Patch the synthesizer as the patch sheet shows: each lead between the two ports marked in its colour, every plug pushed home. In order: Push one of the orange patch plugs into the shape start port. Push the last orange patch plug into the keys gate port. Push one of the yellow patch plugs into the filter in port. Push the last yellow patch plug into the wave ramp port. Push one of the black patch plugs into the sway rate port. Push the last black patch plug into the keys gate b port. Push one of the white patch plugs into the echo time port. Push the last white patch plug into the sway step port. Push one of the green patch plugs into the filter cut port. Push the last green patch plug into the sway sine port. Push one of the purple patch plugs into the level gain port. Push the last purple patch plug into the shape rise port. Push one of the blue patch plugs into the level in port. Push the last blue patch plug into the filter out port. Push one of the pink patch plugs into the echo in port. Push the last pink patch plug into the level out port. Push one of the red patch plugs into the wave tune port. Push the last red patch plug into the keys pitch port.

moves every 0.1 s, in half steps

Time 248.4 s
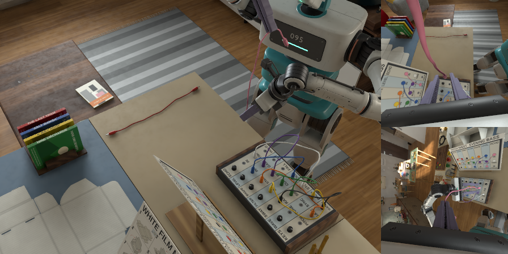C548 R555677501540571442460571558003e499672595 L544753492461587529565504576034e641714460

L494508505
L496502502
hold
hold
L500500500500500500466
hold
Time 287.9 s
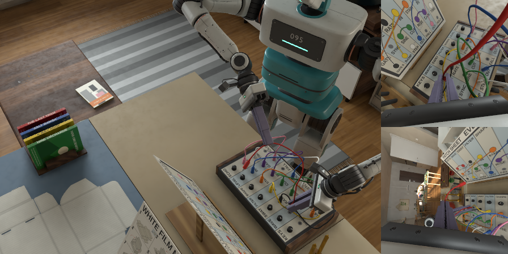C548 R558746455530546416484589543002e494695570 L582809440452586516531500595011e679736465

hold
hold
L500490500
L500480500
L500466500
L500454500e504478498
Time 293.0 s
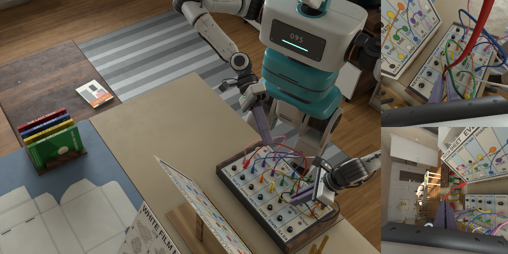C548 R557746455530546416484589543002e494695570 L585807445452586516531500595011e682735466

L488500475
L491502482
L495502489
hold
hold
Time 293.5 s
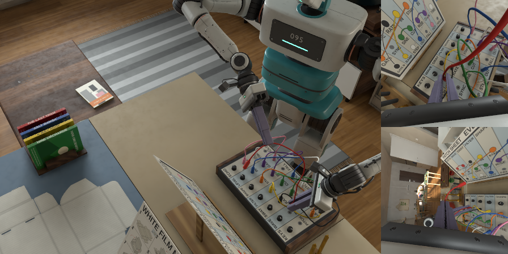C548 R558746455530546416484589543002e494695570 L582808440452586516531500595011e679736465

hold
hold
L500502500
L500504500
L498510501
L498512501
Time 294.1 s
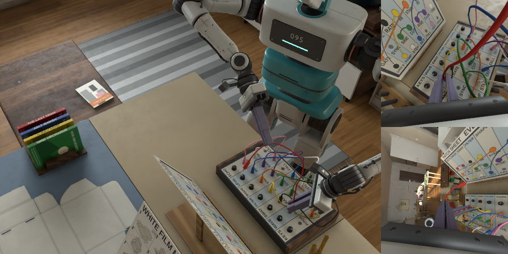C548 R558746455530546416484589543002e494695570 L582809440452586516531500595011e679736465

L500514500e500496500
L502514499
L499508498
L500508500
hold
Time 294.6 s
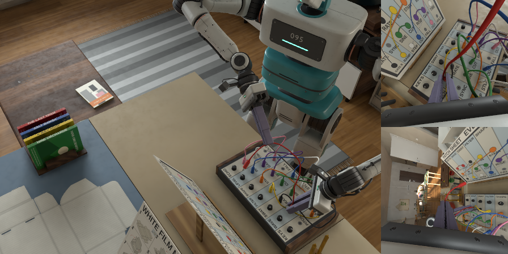C548 R558745455530546416484589543002e494695570 L582811440452586516531500595011e678736464

hold
L500508500
L500510500
L500510500
L500508500
L500506500
L500504500500500500510
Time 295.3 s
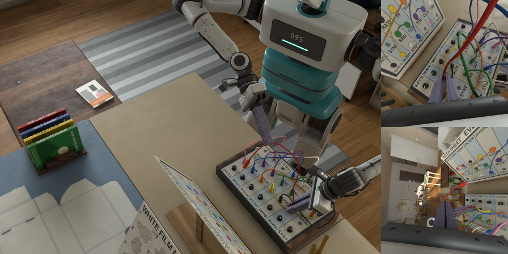C548 R558745455530546416484589543002e494695570 L582812440452586516531500595011e678736464

L500504500500500500508
hold
hold
hold
hold
hold
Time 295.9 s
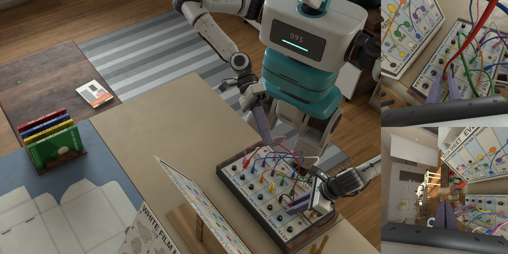C548 R557745455530546416484589543002e494695570 L582813440452586516531500595019e678737464

L505500497
L513500496
L521498492
L525498492
L522500494
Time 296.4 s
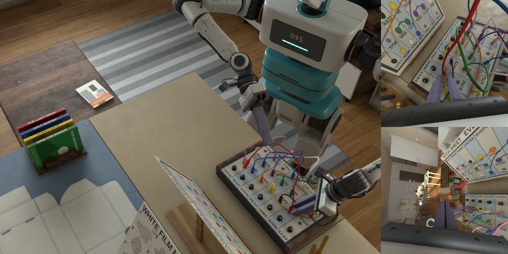C548 R558746455530546416484589543002e494695570 L586812438452586516531500595019e681736465

L515500495
L507500497
hold
hold
L500504500
L500510500
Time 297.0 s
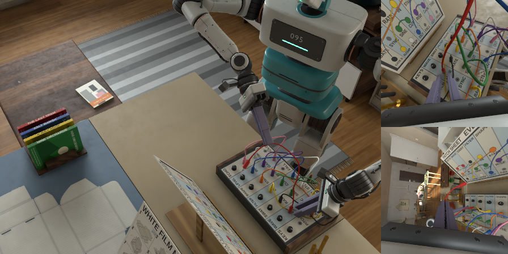C548 R557746455530546416484589543002e494695570 L588813438452586516531500595019e682736466

L500512500
L500512500
hold
hold
L500500500500500500491
hold
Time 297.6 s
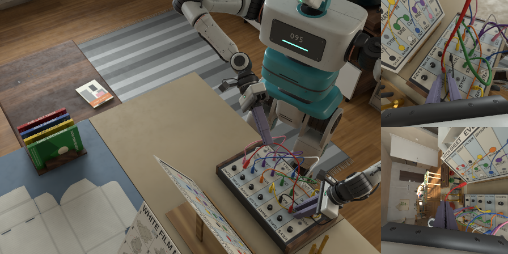C548 R558746455530546416484589543002e494695570 L588815438452586516531500595019e682737466

hold
hold
hold
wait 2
L501500506
L503500512
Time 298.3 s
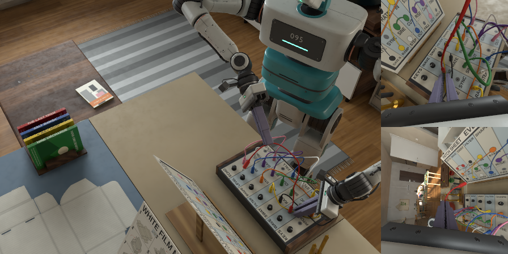C548 R557746455530546416484589543002e494695570 L588815438452586516531500595009e682737466

L506500517
L508500521
L507500519
L505500515
hold
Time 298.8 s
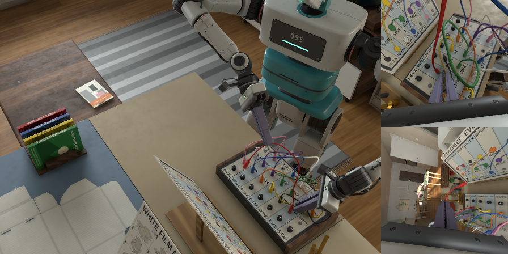C548 R558746455530546416484589543002e494695570 L590815443452586516531500595009e685736468

hold
hold
L498500496
L498500492
L496500487
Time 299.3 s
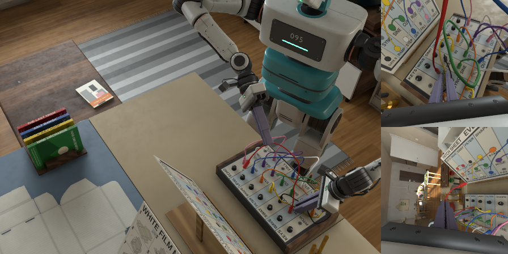C548 R557746455530546416484589543002e494695570 L589815442452586516531500595009e685736467

L493498481500500500510
L491490482
L490482485
L489478492
L484478499
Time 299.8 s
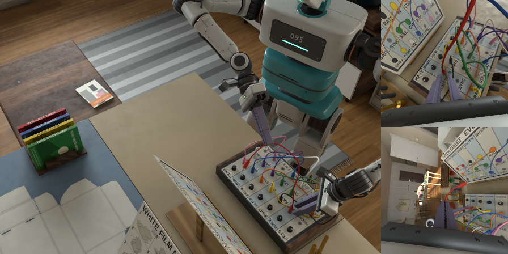C548 R558746455530546416484589543002e494695570 L587811438452586516531500595019e682736466

L478486506
L477496507
L480500505
L487500504
hold
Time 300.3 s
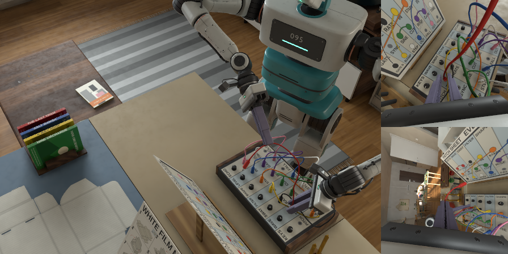C548 R558746455530546416484589543002e494695570 L582810440452586516531500595019e679737465

hold
hold
L500500500500500500481
hold
hold
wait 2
